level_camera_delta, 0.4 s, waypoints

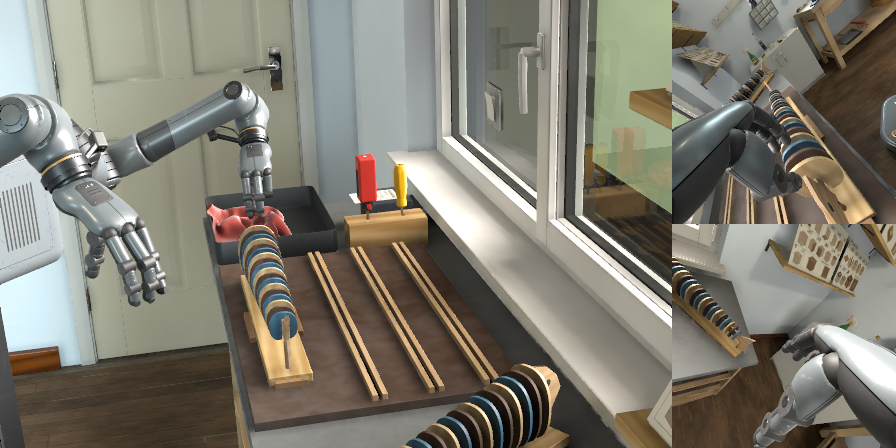R -303 519 1254, 0 100 0, 79 0 -61, 96, tips 17 -13 122, 29 106 123, 6 107 125, -18 107 121. L -211 722 2095, 4 99 -14, -13 14 98, 40, tips 17 -19 124, 26 -75 125, 6 -75 125, -13 -40 66. Base. Camera 1727, -2 34 94, 100 5 0

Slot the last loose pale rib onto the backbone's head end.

R500500500 L489431515499488500510t500505500i500495500m500495500r500500500 B500500500
